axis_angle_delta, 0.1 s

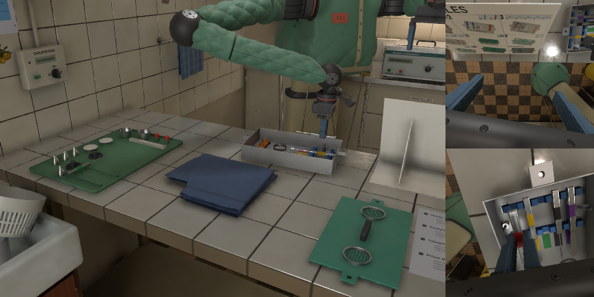R 512 -244 84, 0 0 -100, 80 -60 0, 11. L 657 4 397, 0 0 -100, -81 -59 0, 110. Base. Camera 1708 -849 589, -90 18 -40, 20 98 0

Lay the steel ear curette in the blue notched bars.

right position: 0.0 0.6 0.0; rotation: 0.29 -0.17 0.94 0.7; gripper: 0.0
left position: 0.0 0.0 0.0
base: 0.0 0.0 0.0
